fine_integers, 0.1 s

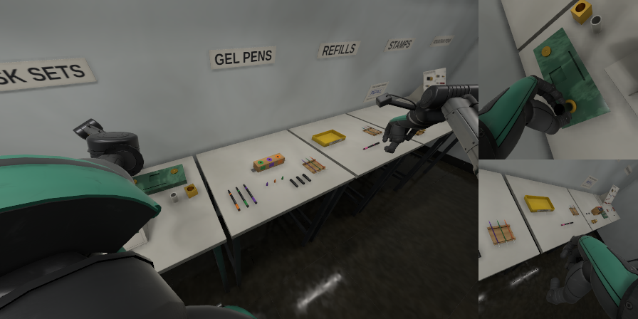R 728 -92 267, 0 -1 -100, 100 9 -1, 26, tips 16 19 107, 16 76 108, 6 43 75, -10 40 66, -22 39 60. L 214 767 94, -31 15 -94, -86 38 35, 16, tips 24 -30 123, 24 -61 125, 4 -60 124, -10 -43 56, -22 -42 51. Base. Head 35 38. Camera 84 51 580, 63 45 -63, 57 -82 -2
72808,-9183,26703,21180,23167,-150,2619,1593,1852,10675,1607,7602,10797,616,4340,7456,-1002,4022,6604,-2153,3929,5965,21447,76656,9433,15918,-24545,-4472,1574,2441,-2996,12346,2441,-6150,12524,445,-5990,12434,-1047,-4276,5593,-2170,-4156,5114,0,0,0,6112,6559

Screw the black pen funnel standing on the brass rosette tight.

72773,-9246,26730,21181,23168,-139,2676,1597,1844,10676,1580,7613,10802,618,4308,7407,-1006,4032,6562,-2129,3927,5967,21355,76470,9448,15885,-24475,-4422,2089,2341,-2696,12346,2441,-6450,12523,545,-6390,12434,-1064,-4248,5591,-2102,-4104,5145,1,4,0,6112,6549
